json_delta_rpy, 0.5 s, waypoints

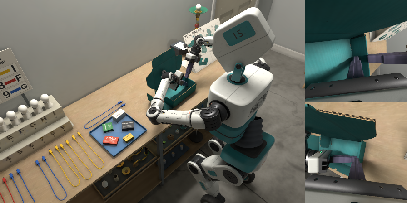R 482 -133 840, 1 42 -91, 0 -91 -42, 0. L 473 -113 786, 0 -73 -68, -1 -68 73, 0. Base. Camera -308 919 1858, 54 -48 -69, -71 -71 -6

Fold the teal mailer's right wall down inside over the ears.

{"right": {"position": {"x": -0.7, "y": 5.3, "z": -14.9}, "rotation": {"roll": 6.9, "pitch": 0.5, "yaw": 0.0}}, "left": {"position": {"x": -0.8, "y": -18.9, "z": 19.2}, "rotation": {"roll": -0.7, "pitch": 0.2, "yaw": -0.1}}, "base": {"forward": 0.1, "left": -0.2, "turn_left": 0.0}}
